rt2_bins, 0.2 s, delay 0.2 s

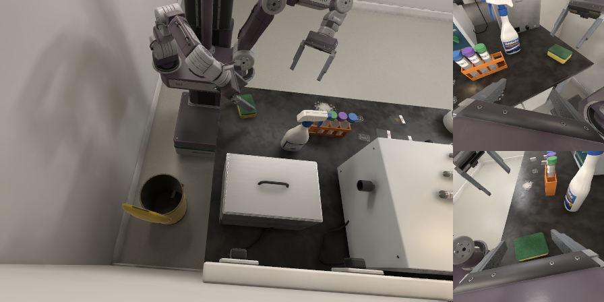R 370 200 987, -16 66 -73, 97 25 1, 110. L 231 435 1003, 67 -30 -68, -57 -79 -22, 110. Camera 968 102 1716, -44 4 -90, -7 99 8

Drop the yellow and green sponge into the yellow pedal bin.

0 128 129 123 128 128 128 0 128 128 128 128 128 128 0
